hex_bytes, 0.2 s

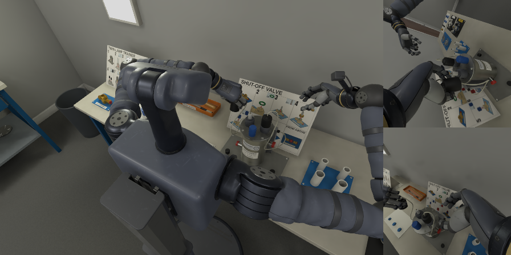R 341 591 597, -60 77 22, 34 0 94, 39, tips 15 20 124, 24 74 126, 6 74 125, -10 40 66, -21 39 59. L 109 669 709, 30 88 38, -80 2 60, 34, tips 14 -22 125, 24 -72 126, 6 -72 125, -10 -42 56, -22 -42 51. Base. Camera 1034, -9 75 66, 99 12 0

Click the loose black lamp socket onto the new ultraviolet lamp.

8008008008008008009618008008008008008008008008008008008008008008007646927E889A610923CB4800800800800800800800800800800800800800800800800800800
